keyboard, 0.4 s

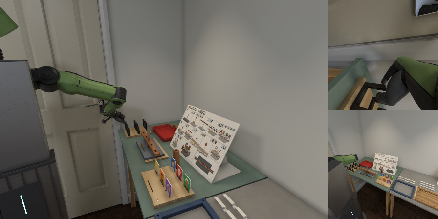R -333 487 1335, 67 71 24, -34 0 94, 13, tips 15 27 124, 15 66 125, 7 43 74, -10 40 66. Base. Camera 558, -1 28 96, 100 3 0

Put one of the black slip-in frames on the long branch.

> x6 thumb 0 5 0 index 0 -3 0
